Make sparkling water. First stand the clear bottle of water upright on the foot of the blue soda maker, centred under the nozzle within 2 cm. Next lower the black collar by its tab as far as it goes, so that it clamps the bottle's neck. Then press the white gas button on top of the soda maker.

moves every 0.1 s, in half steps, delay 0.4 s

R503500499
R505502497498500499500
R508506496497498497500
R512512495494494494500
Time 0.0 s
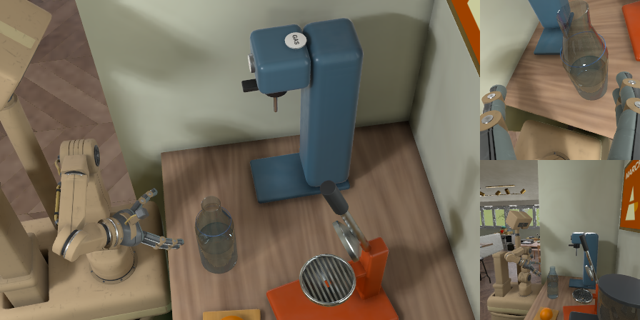C554 R443822452570550552542530415106t500437622i510562623m490562623e400796475

R518520491488492492500
R524528489483488488500
R531536487480486485500
R536538486480488485500
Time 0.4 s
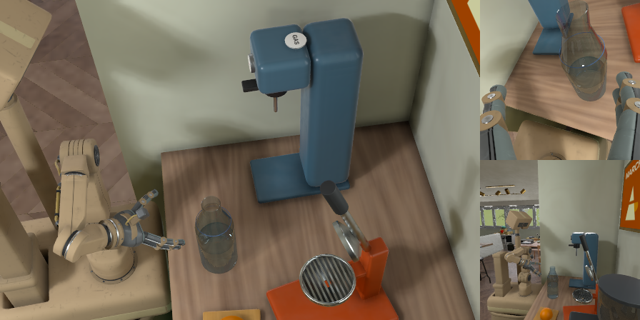C554 R443823451570549552544528414106t500437622i510562623m490562623e400796475

R533536487481490488500
R526528491484492491500
R517518493490496493500
R509508497
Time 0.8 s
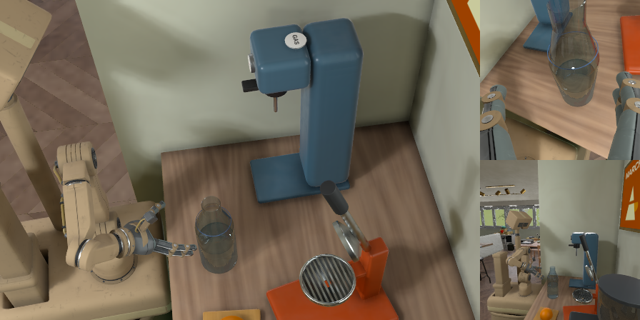C554 R448829449570550552554512417106t500437622i510562623m490562623e400796472

R505502497498500499500
hold
hold
hold
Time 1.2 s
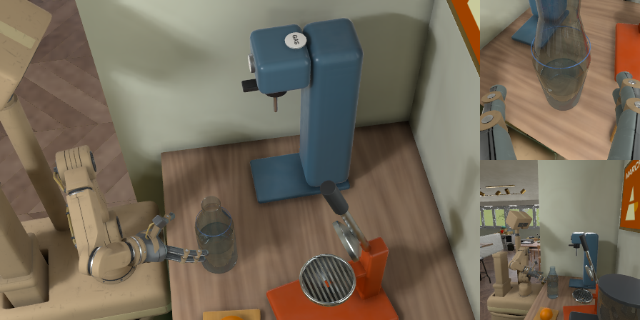C554 R453835447570550551558500419106t500437622i510562623m490562623e400795469

hold
hold
R505502497
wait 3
R510506503t500505500i500495500m500495500
R518516510
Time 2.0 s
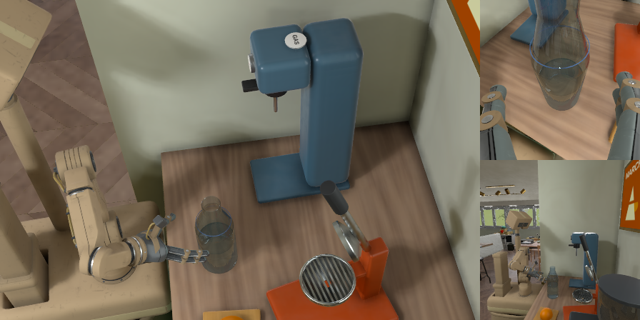C554 R453835447570550550558500419106t500437622i510562623m490562623e400795469

R531528520
R543538528t500504500i500496500m500496500
R547542531t500504500i500496500m500496500
R545540531i500496500m500496500
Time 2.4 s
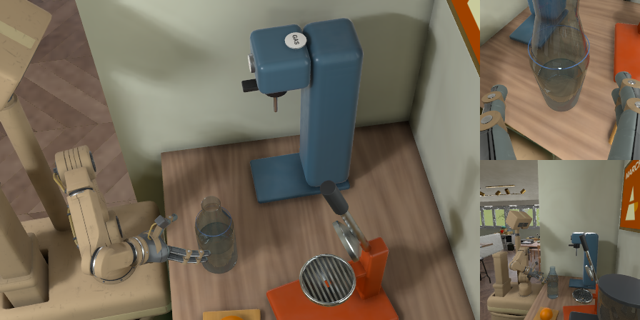C554 R454836448570550550558500419106t500439623i510560624m490560624e399795469

R535528523t500503500i500496500m500496500
R523518514t500503500i500496500m500496500
R513508506i500496500m500496500
Rt500503500i500496500m500496500
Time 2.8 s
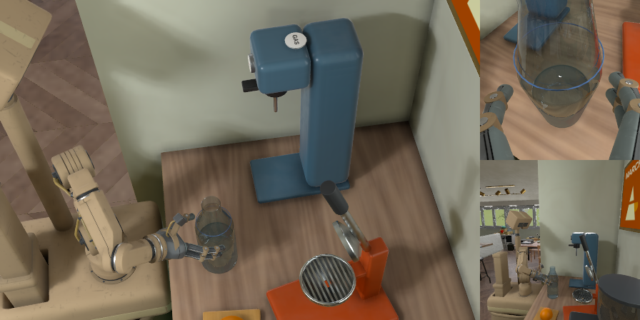C554 R463844454570550551559500419096t500444623i510554624m490554624e398795468

Rt500503500i500496500m500496500
Rt500503500i500496500m500501500
Rt500503500i500496500
Rt500499500i500501500m500499500
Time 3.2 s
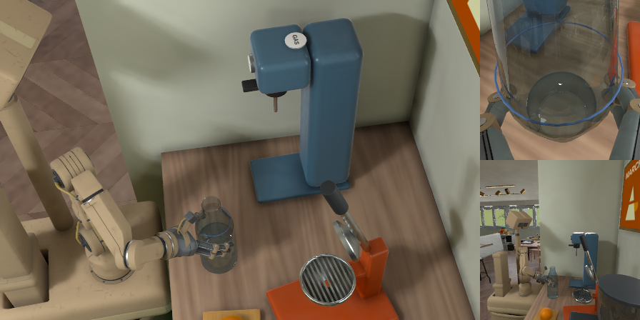C554 R467847457570550550558500419088t500448623i510550624m490550624e398795466

Rt500508501i500493501m500492501
Rt500518501i500485501m500484501
Rt500525499i500480500m500479500
Rt500524499
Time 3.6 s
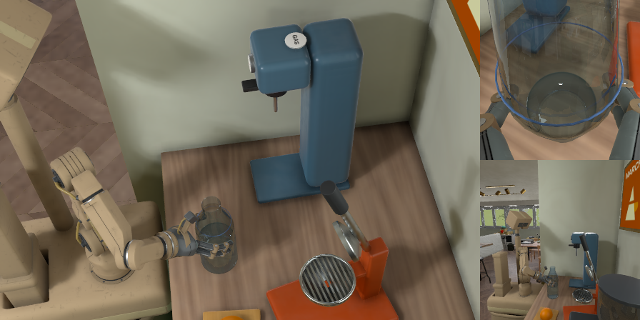C554 R467847457570550550558500419085t500450623i510547623m490551623e398795466

Rt500525498i500480499m500479500
Rt500525498m500480500
hold
hold
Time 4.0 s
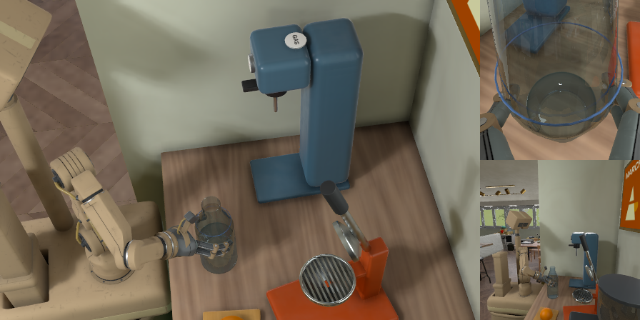C554 R467847457570550550558500419080t500452623i510546624m490548623e398795466

hold
R503494499
R503484499
R504470501
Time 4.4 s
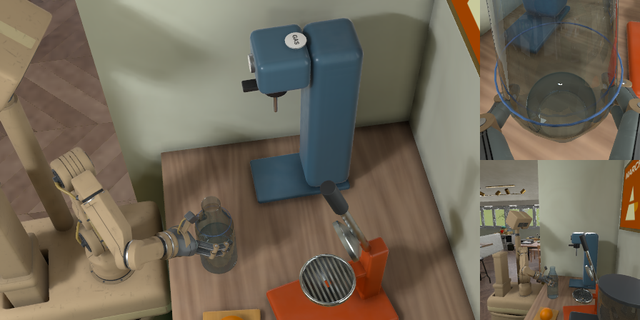C554 R467847457570550550558500419080t500452623i510546623m490547623e398795466

R506462506500498500500
R514466517
R522480530
R532494546503496499500
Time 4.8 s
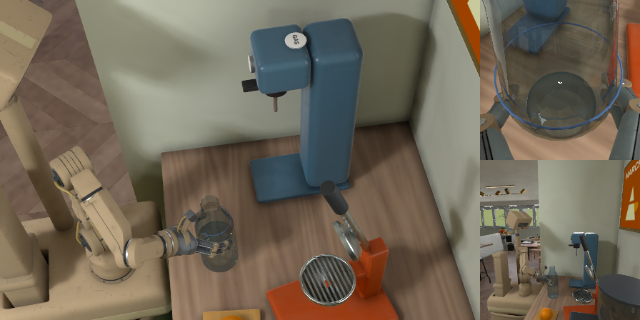C554 R467845457570550550558500419080t500452623i510545623m490547623e398795467

R540500554503494499500
R542504559500496500500
R542504561500496500500
R537504556501496498500
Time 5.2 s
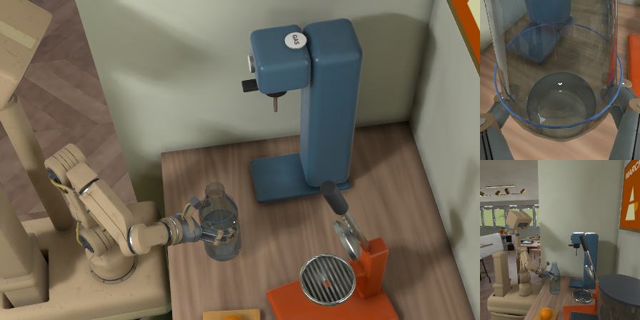C554 R471840463570550551559500420080t500452623i510545623m490547623e395796469

R532502544501496498500
R523500528
R514500517
hold
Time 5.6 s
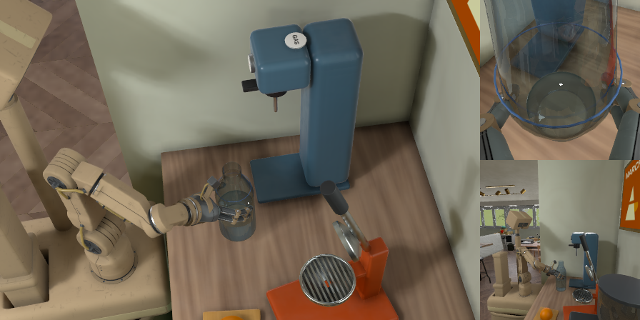C554 R480841476567550554563500422080t500452623i510545623m490547623e395795466

hold
hold
hold
hold
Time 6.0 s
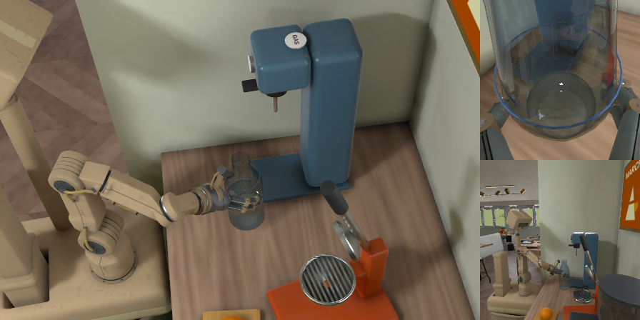C554 R484841483567550555564500423080t500452623i510545623m490547623e397795464

hold
hold
R505498504
R512498514500498500500
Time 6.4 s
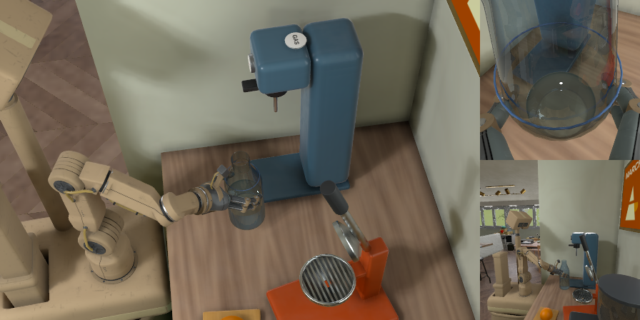C554 R484841483567550555564500423080t500452623i510545623m490547623e397795464

R524500531
R534500546499498502500
R539498556499496502500
R542498561
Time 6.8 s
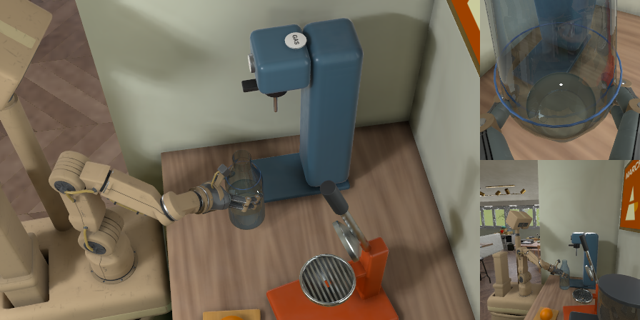C554 R485841484567550555564500423080t500452623i510545623m490547623e398795464

R543498562502498501500
R542498559502496501500
R538500554
R533500548
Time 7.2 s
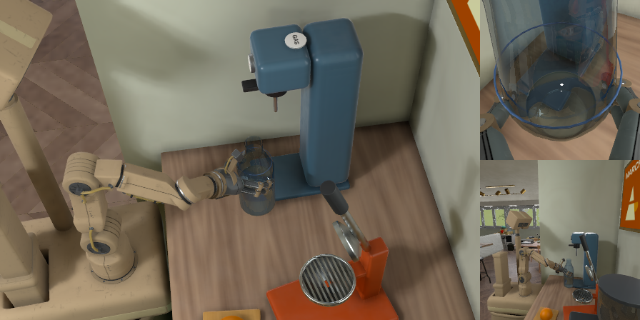C554 R492841494565551556565500424080t500452623i510545623m490547623e404795463

R526500538
R519504525500498500500
R509506511
R502506501
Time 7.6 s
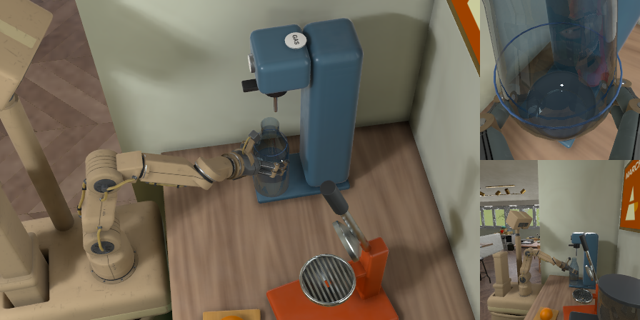C554 R501842508564552558567501426080t500452623i510545623m490547623e414796465

hold
R501504496
hold
R503504497
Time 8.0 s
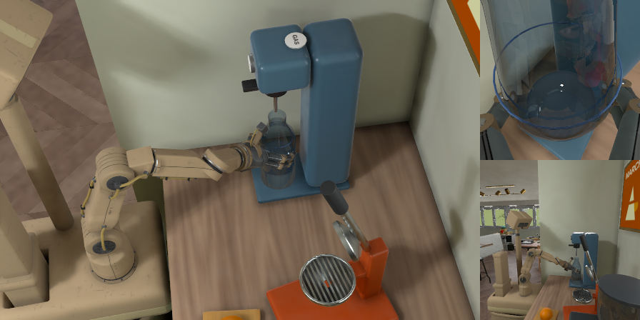C554 R504843513563552558568500426080t500452623i510545623m490547623e419798467

R503506497t500520500i500486500m500486500
R503504497t500507501i500496501m500495501
R505502497t500499500i500501500m500501500
Rt500499500i500502500m500502500
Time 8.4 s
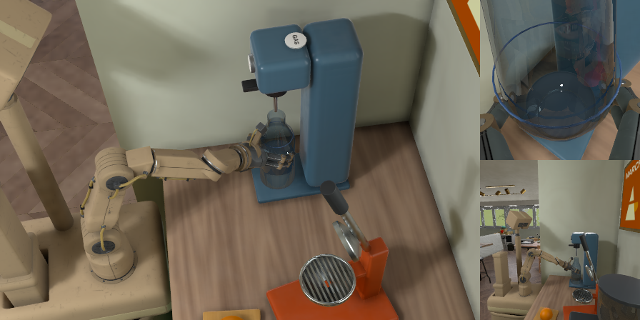C554 R504843513563551558568500426080t500452622i510545623m490547623e419798467

Rt500499500i500502500m500502500
Rt500499500i500503500m500503500
Rt500495500i500506500m500506500
R501500498t500491500i500511500m500511500
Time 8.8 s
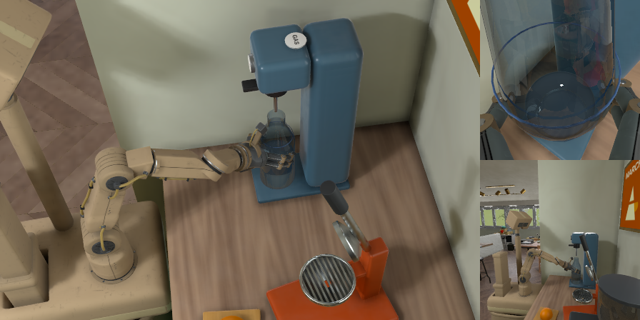C554 R504843513563551558568500426083t500449622i510546623m490548623e419798467

Rt500490500i500513500m500512500
Rm500507500
hold
hold
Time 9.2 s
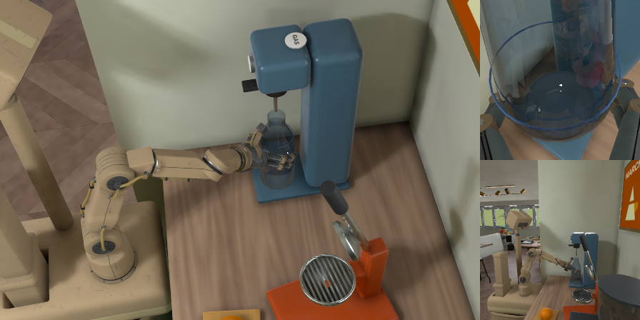C554 R504843513563552558567500426091t500446622i510550623m490552624e419798467

R496496492
R486492483
R472484470
R462472461501502498500
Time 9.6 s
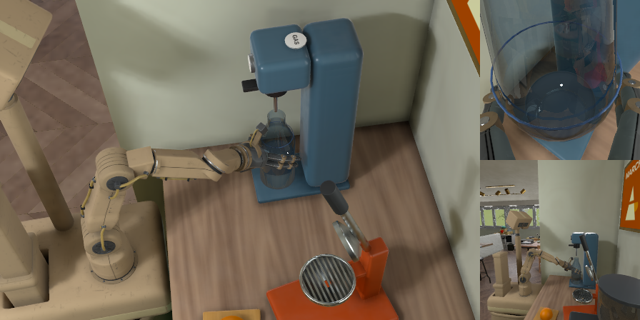C554 R504843513563552558567500426106t500437622i510562623m490561623e419798467

R459450458503502497500
R460432462506504494500
R468418469507506490500
R477406478510506488500
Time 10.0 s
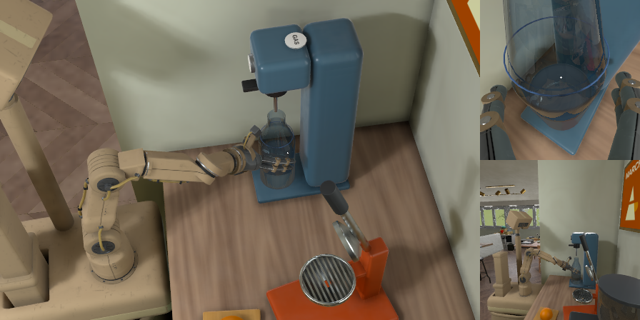C554 R500841508563551558567500426106t500437622i510562623m490561623e415797466

R483402482510508488500
R485402483510508488500
R484402484510506488500
R486402483511506487500
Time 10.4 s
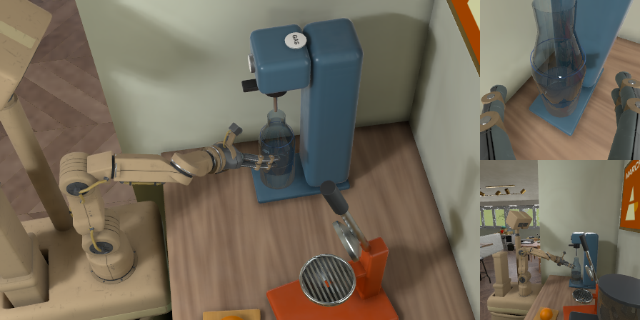C554 R491824501569544558565499424106t500437622i510562623m490561623e401795463

R492404485511508487500
R500408487510506488500
R514422494507504492500
R530440499504504495500
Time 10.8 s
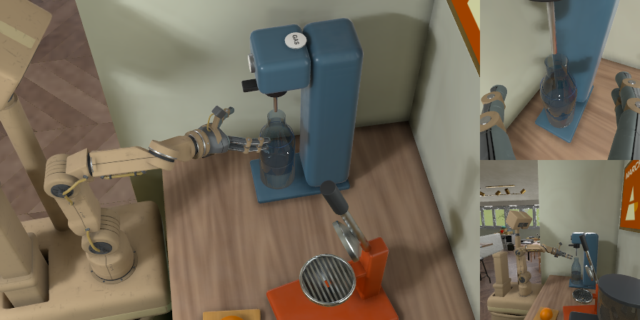C554 R487803498575534557560500420106t500437622i510562623m490561623e394795462

R531460501
R523478501503500499500
R513492500
R505498497
